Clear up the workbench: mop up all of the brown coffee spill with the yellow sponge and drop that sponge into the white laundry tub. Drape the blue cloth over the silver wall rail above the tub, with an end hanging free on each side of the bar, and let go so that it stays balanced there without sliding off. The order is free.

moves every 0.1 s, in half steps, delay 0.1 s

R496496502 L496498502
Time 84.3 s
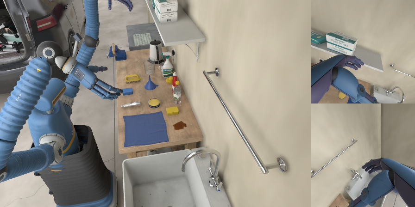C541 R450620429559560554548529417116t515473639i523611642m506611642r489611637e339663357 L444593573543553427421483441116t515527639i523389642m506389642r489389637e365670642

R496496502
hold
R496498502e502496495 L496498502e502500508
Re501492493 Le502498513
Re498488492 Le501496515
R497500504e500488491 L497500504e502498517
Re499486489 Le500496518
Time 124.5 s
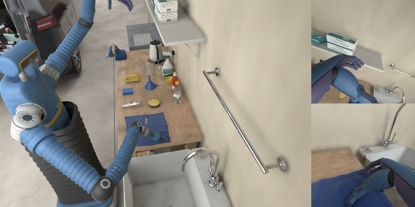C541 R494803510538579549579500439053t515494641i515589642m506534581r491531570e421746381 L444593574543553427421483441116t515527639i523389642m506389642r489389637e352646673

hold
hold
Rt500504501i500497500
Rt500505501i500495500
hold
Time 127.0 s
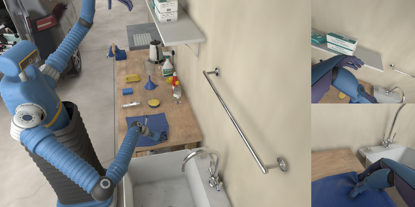C541 R494802510538579549579500439024t516508644i515560643m506535581r491531570e421746381 L444593574543553427421483441116t515527639i523389642m506389642r489388637e352646673

Rt499505500i500494499
Ri500494499
Rt499505500i500494499
Rt498505500
Rt498505500i500496500
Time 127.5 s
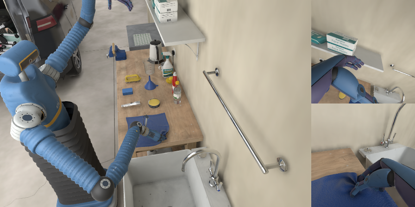C541 R494802510537579549579500439015t517513644i515552642m506535581r491531570e421746381 L444593574543553427421483441116t515527639i523389642m506389642r489389637e352646673

Rt498505500i500496500
Rt498505500
Rt498505500i500496500
Rt498505500i500496500
Rt498505500i500496500
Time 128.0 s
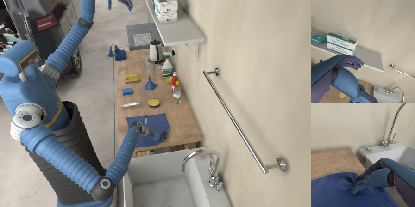C541 R494802510537579549579500439009t517517644i516547642m506535581r491531570e421746381 L444593574543553427421483441116t515527639i523389642m506389642r489389637e352646673

Rt498505500i500495500
Rt498505500i500495500
Rt498505500
hold
Rt498506501i501493497m500499499
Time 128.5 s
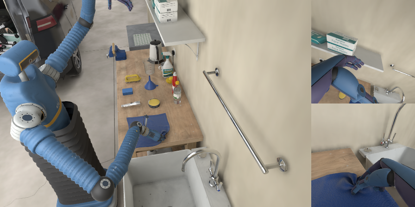C541 R494802510538579549579500439006t517518644i515544643m506535581r491531570e421746381 L444593574543553427421483441116t515527639i523389642m506389642r489389637e352646673

Rt499521500i504480489m501500496r500501497
Rt500535498i506469481r500500496
Rt501541496i508467478m501500496r500500496
Rm500500496r500501496
Rr500501496
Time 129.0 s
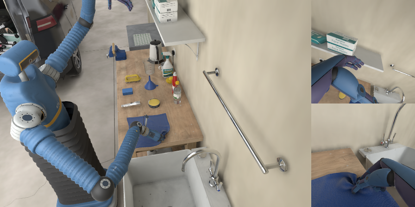C541 R494802510537579549579500439003t517520645i515541642m507536578r491532565e421746381 L444593574543553427421483441116t515527639i523389642m506389642r489389637e352646673

Rm500500496
Rm500500496r500501497
R498496496r500501497
R496478500m500500496r500501497
R490456503r500501497e511482504
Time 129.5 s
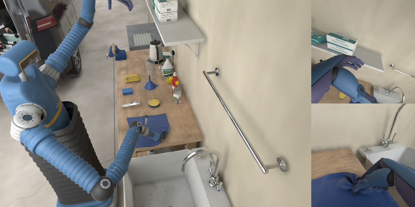C541 R493801510537579549579500439003t516521645i515541642m506536575r491534560e421746381 L444593574543553427421483441116t515527639i523389642m506389642r489388637e352646673

R484430508t501539496m501500496e515472504
R481416512r500502498e518468504
R482406513m500500496e517468507
R483406511499500498500m500500496e517466507
R484404508498500496500e517464507
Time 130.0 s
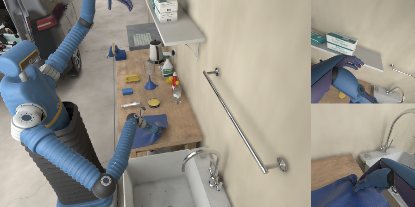C541 R490781513538579548579499439003t516521645i515542642m506537572r491536557e425738381 L444593574543553427421483441116t515527639i523389642m506389642r489388637e352645673

R486402507499500494500m500500496e517464507
R487394506500498491500e516462505
R489388505499498489500e517456503
R490386503498498487500m500501496e516454505
R492384502497498486500e515454504
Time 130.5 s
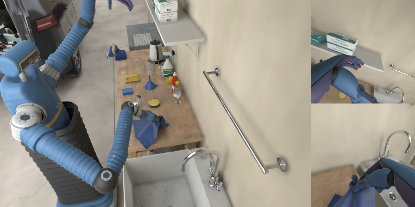C541 R487754515544576548579492440003t517521645i515542642m506537570r491536557e429727382 L444593574543553427421483441116t515527639i523389642m506389642r489389637e352646673

R494384501496498484500t501539495e515450504
R493388499496498484500m500499498e513452504
R491386500499498485500i508466477e512454505
R492386502499498485500e512452505
R494386501497496486500m501499498e511450508
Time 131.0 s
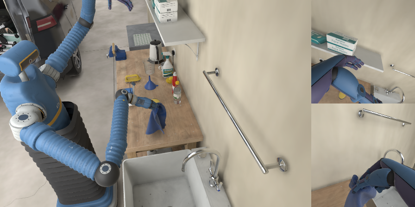C541 R486725515553571547578480441003t517522645i515542643m506538568r491536557e433714383 L444593574543553427421483441116t515527639i523389642m506389642r489389637e352646673

R494386501496496484500e510448506
R493390499499498485500e508450507
R493402499500498487500m500499498e506456508
R495422498499498489500e504466509
R495448498498498492500t501539496e503478505
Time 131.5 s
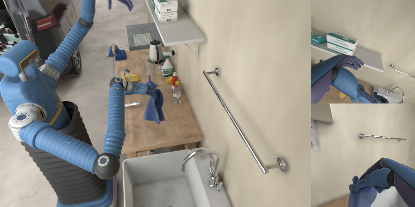C541 R485699516560565547577469444003t517522645i515542643m507538568r491536557e434701385 L444593574543553427421483441116t515527639i523389642m506389642r489388637e352645673

R497472499
hold
hold
hold
hold
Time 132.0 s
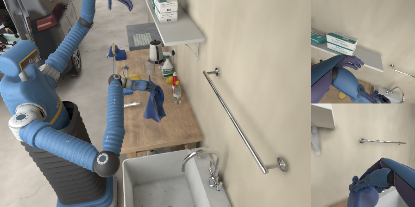C541 R485696516561564547576468444003t517522645i515543643m507538568r491536557e435699385 L444593574543553427421483441116t515527639i523389642m506389642r489388637e352645673

hold
hold
R496496496
hold
hold
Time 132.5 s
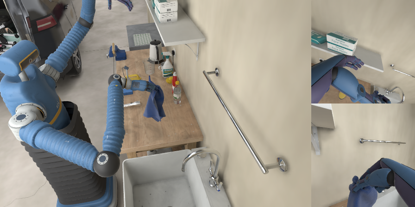C541 R485696516561564547576468444003t517522645i515543643m507538568r491536557e435699385 L444593574543553427421483441116t515527639i523389642m506389642r489388637e352645673

hold
hold
hold
hold
hold
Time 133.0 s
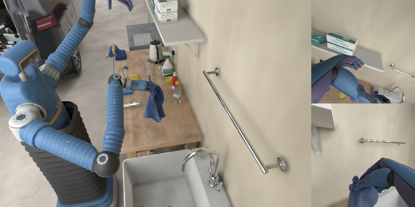C541 R485696516561564547576468444003t517522645i515543643m507538568r491536557e435699385 L444593574543553427421483441116t515527639i523389642m506389642r489389637e352645673

hold
hold
hold
hold
hold
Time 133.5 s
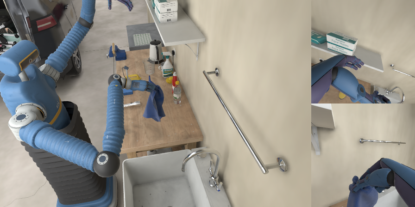C541 R485696516561564547576468444003t517522645i515543643m507538568r491536557e435699385 L444593574543553427421483441116t515527639i523389642m506389642r489388637e352645673

hold
hold
hold
hold
hold
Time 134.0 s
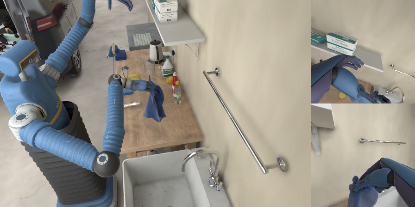C541 R485696516561564547576468444003t517522645i515543643m507538568r491536557e435699385 L444593574543553427421483441116t515527639i523389642m506389642r489388637e352645673

hold
hold
hold
hold
hold
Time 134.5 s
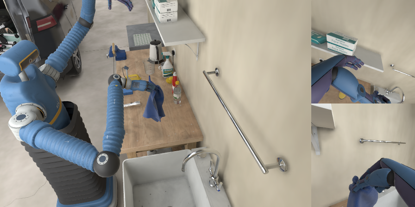C541 R485696516561564547576468444003t517522645i515543643m507538568r491536557e435699385 L444593574543553427421483441116t515527639i523389642m506389642r489388637e352645673

hold
hold
hold
hold
hold
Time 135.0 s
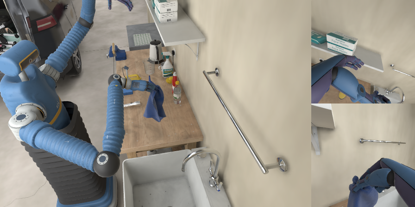C541 R485696516561564547576468444003t517522645i515543643m507538568r491536557e435699385 L444593574543553427421483441116t515527639i523389642m506389642r489388637e352645673

hold
hold
hold
hold
hold
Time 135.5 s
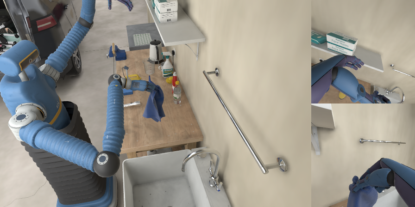C541 R485696516561564547576468444003t517522645i515543643m507538568r491536557e435699385 L444593574543553427421483441116t515527639i523389642m506389642r489388637e352645673

hold
hold
hold
hold
hold
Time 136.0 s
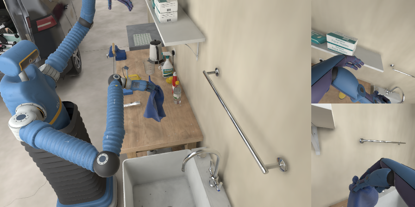C541 R485696516561564547576468444003t517522645i515543643m507538568r491536557e435699385 L444593574543553427421483441116t515527639i523389642m506389642r489388637e352645673

hold
hold
hold
hold
hold
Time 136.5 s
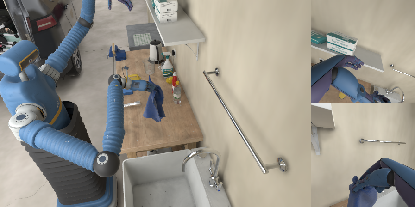C541 R485696516561564547576468444003t517522645i515543643m507538568r491536557e435699385 L444593574543553427421483441116t515527639i523389642m506389642r489388637e352645673

hold
hold
hold
hold
hold
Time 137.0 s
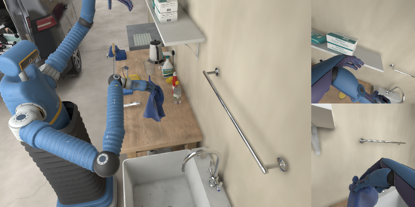C541 R485696516561564547576468444003t517522645i515543643m507538568r491536557e435699385 L444593574543553427421483441116t515527639i523389642m506389642r489388637e352645673

hold
hold
hold
hold
hold
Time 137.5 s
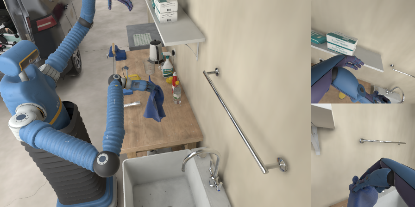C541 R485696516561564547576468444003t517522645i515543643m507538568r491536557e435699385 L444593574543553427421483441116t515527639i523389642m506389642r489388637e352645673

hold
hold
hold
hold
hold
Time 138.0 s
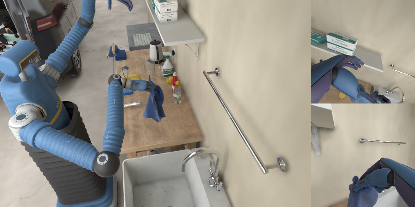C541 R485696516561564547576468444003t517522645i515543643m507538568r491536557e435699385 L444593574543553427421483441116t515527639i523389642m506389642r489389637e352645673

hold
hold
hold
hold
hold
